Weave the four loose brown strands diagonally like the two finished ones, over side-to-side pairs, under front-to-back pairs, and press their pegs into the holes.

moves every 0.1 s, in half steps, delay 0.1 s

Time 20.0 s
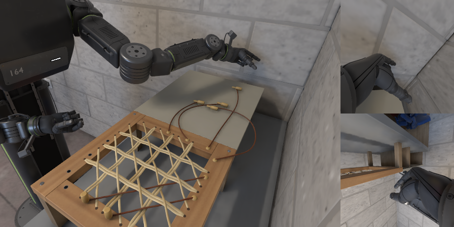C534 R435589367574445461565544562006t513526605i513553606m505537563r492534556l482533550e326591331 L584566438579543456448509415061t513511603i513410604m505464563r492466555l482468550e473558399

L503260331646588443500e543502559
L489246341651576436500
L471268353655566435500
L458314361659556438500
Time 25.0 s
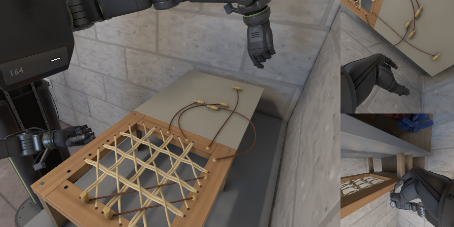C534 R442604367573444461566543561006t513526605i513553606m505537563r492534556l482533550e334596331 L569549403566558549517426565038t513497606i513427605m505464563r492466555l482468550e494512445

R590508471494502501500 L469556496468504536500t500491499i500512500e504516520
R602502471492502503500 L469556496468506536500t500489500i500511500e503518518
R611498472491502504500 L469558498470504536500t500489500i500505500e505524515
R613496471491502504500 L471558497470504536500t500490500i500505500e506534511
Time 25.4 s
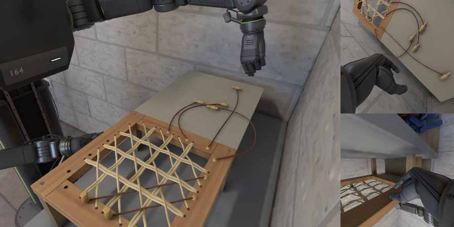C534 R457606362573443462567546559006t513526605i513553606m505537563r492534556l482533550e343601333 L564559402553577535533443576022t513487604i513442605m505464563r492466555l482468550e494514449

R613496471491502504500 L471558497470504536500t500496500i500501500e506540509
R615496471491502504500 L471558495468506536500t500498500i501508499m500500499r500500499l501499499
R611496472491502504500 L471558497468506536500i500501500m500499500r500500501l501500500
R591490477494502499500 L469558496468506534500t500496500
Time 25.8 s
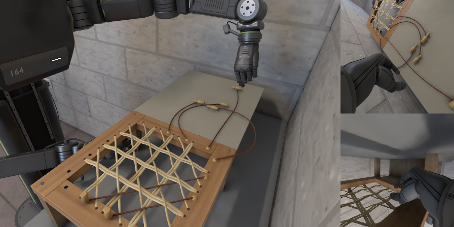C534 R476605358573442464567550555006t513526605i513553606m505537563r492534556l482533550e357605336 L559569400536591519544465583013t513481604i513447605m505464562r492466555l482467550e495519451

R566482482495502493500 L469556498470504536500i500501500r500500501
R537476491497500484500 L469554496470504536500t500492498i501507498m500500498r500500498l500500498e503550485
R517472495498500480500e533492478 L469550498472504534500t500499500i499500500m500501500r500500499l500499500e503530473
R504478497501500484500e525492479 L477536496480504524500t499500500i499497500e502514475
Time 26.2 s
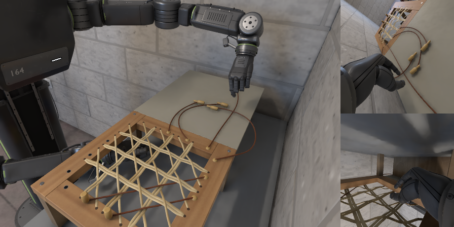C534 R487602355570437465570548553006t513526605i513553606m505537563r492534556l482533550e369606336 L554579399517599502551490585007t513476604i514450604m505463561r492466555l482467549e496528451

L487516498488502512500i499495501m500500501r500500501l500500501
hold
hold
R498498500
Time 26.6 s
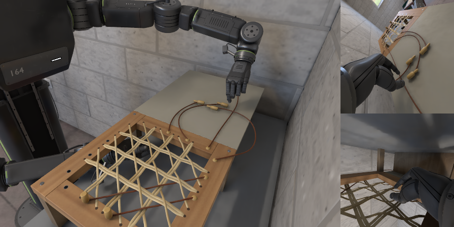C534 R487600355566434465572544553006t513526605i513553606m505537563r492534556l482533550e372605333 L552583399509599494553500585010t512477604i513445605m505463562r492466555l482467550e496530449

hold
L489506504
L478518512
L472528515
L478532512
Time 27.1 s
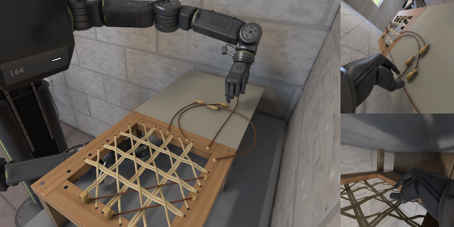C534 R487600355566434465572544553006t513526605i513553606m505537563r492534556l482533550e372605333 L551584399509599495553500585010t512477604i513445605m505463562r492466555l482467550e496530451

L487530504
L494522499
L498514498
hold
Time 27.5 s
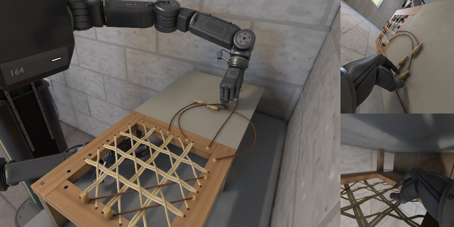C534 R487600355566434465572544553006t513526605i513553606m505537563r492534556l482533550e372605333 L549589401509599494553500585010t512477604i513445605m505463562r492466555l482467550e496531455

hold
hold
Lt500495500i500505500
hold
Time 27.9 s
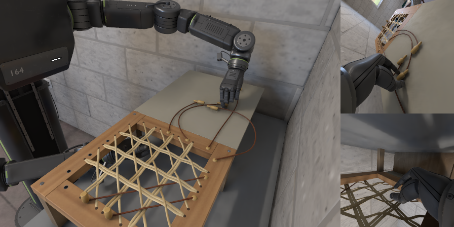C534 R487600355566434465572544553006t513526605i513553606m505537563r492534556l482533550e372605333 L549590401509599494553500585010t512477604i513445605m505463562r492466555l482467550e496532455

Li501506500
Lt501496500i501506500
Lt500498500
Lt501497499i501505498
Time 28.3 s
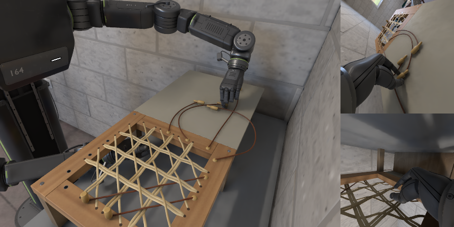C534 R487600355566434465572544553006t513526605i513553606m505537563r492534556l482533550e372605333 L549590401509599494553500585003t512472605i513449606m505463562r492466555l482467550e496532455

Lt501492497i502509496m500500497r500500498l500500498
Lt501491497l501500498
Lt501490497i501509497r500500497
Lm500500497l501500498
